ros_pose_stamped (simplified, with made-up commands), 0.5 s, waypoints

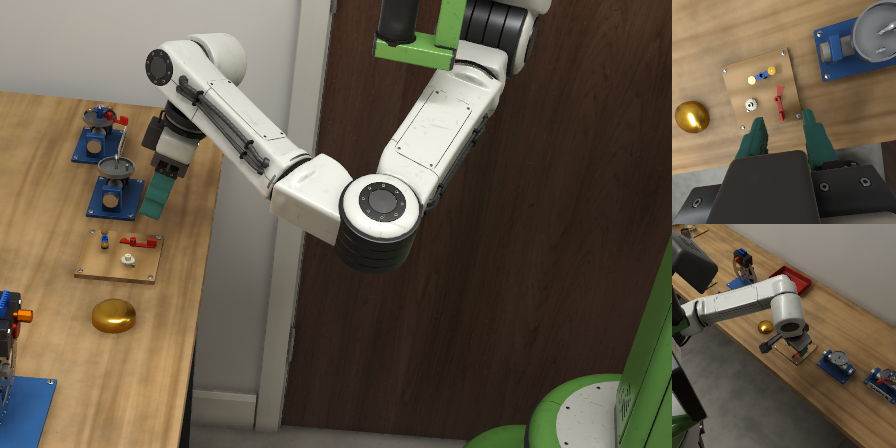R 741 178 81, 27 12 -95, 14 -99 -9, 42. Camera 340 1432 936, 9 -83 -55, -97 -19 12
pose: {position: {x: 0.7414, y: 0.1776, z: 0.0807}, orientation: {x: -0.987, y: -0.062, z: -0.142, w: 0.052}}
gripper: {position: 0.0425}

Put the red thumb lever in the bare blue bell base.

pose: {position: {x: 0.7465, y: 0.1796, z: 0.0644}, orientation: {x: -0.985, y: -0.084, z: -0.145, w: 0.047}}
